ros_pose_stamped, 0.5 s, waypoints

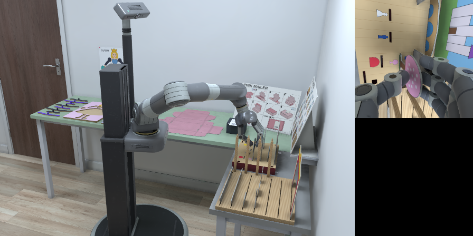R 634 -23 143, 38 -6 -92, 90 -21 38, 14, tips 0 -20 175, 30 18 178, 0 17 178, -30 18 178. Base. Camera 380 -1638 858, -9 93 -35, 100 9 0
pose: {position: {x: 0.6340, y: -0.0233, z: 0.1430}, orientation: {x: 0.768, y: 0.610, z: 0.130, w: 0.145}}
gripper: {position: 0.0136}
thumb: {thumb_x: 0.0000, thumb_y: -0.0197, thumb_z: 0.1754}
index: {index_x: 0.0303, index_y: 0.0176, index_z: 0.1783}
middle: {middle_x: 0.0000, middle_y: 0.0172, middle_z: 0.1778}
ring: {ring_x: -0.0303, ring_y: 0.0177, ring_z: 0.1782}
base: {forward: 0.0000, left: 0.0000, turn_left: 0.000}

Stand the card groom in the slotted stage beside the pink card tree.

pose: {position: {x: 0.6346, y: -0.0244, z: 0.1915}, orientation: {x: 0.768, y: 0.610, z: 0.130, w: 0.145}}
gripper: {position: 0.0175}
thumb: {thumb_x: 0.0000, thumb_y: -0.0217, thumb_z: 0.1754}
index: {index_x: 0.0303, index_y: 0.0196, index_z: 0.1782}
middle: {middle_x: 0.0000, middle_y: 0.0192, middle_z: 0.1778}
ring: {ring_x: -0.0303, ring_y: 0.0197, ring_z: 0.1782}
base: {forward: 0.0000, left: 0.0000, turn_left: -0.001}
